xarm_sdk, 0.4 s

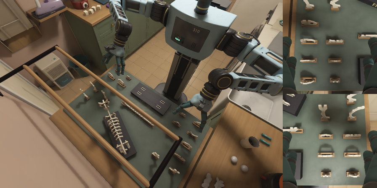R 491 -250 1091, 58 1 -82, 0 -100 0, 112, tips 19 -66 131, 19 66 131, -19 66 131, -19 -66 131. L 488 249 1091, 57 0 -82, 0 -100 0, 112, tips 19 66 131, 19 -66 131, -19 -66 131, -19 66 131. Base. Camera 778 194 1661, -39 -30 -87, -63 78 1
right.set_servo_cartesian([490.7, -249.5, 1090.7, -179.8, -35.2, 0.1])
right.set_gripper_position(850)
right.move_thumb(18.6, -65.9, 131.1)
right.move_index(18.6, 65.9, 131.1)
right.move_middle(-18.6, 65.9, 131.1)
right.move_ring(-18.6, -65.8, 131.2)
left.set_servo_cartesian([488.1, 248.9, 1090.7, -179.8, -35.0, 0.0])
left.set_gripper_position(850)
left.move_thumb(18.6, 66.1, 131.0)
left.move_index(18.6, -66.1, 131.0)
left.move_middle(-18.6, -66.1, 131.0)
left.move_ring(-18.6, 66.1, 131.0)
base.move(0.0, 0.0, 0.0)

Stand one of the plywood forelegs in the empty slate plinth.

right.set_servo_cartesian([522.5, -243.8, 1082.4, -179.8, -40.0, 0.2])
right.set_gripper_position(690)
right.move_thumb(18.6, -52.8, 131.4)
right.move_index(18.6, 53.9, 131.1)
right.move_middle(-18.6, 53.9, 131.1)
right.move_ring(-18.6, -53.8, 131.2)
left.set_servo_cartesian([517.2, 262.0, 1085.5, -179.9, -37.9, 0.0])
left.set_gripper_position(693)
left.move_thumb(18.6, 52.9, 131.3)
left.move_index(18.6, -54.1, 131.0)
left.move_middle(-18.6, -54.1, 131.0)
left.move_ring(-18.6, 54.1, 131.0)
